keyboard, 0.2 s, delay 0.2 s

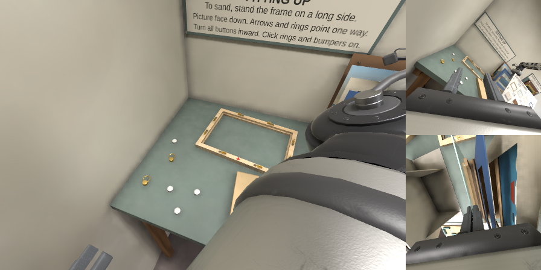R 521 319 375, -10 97 -24, 33 26 91, 1. L -191 387 71, 37 0 93, 78 -55 -31, 49. Base. Head -47 46. Camera 538, 0 72 70, 100 0 0

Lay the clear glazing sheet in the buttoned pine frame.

R> a14 r11 w3 i1 x1
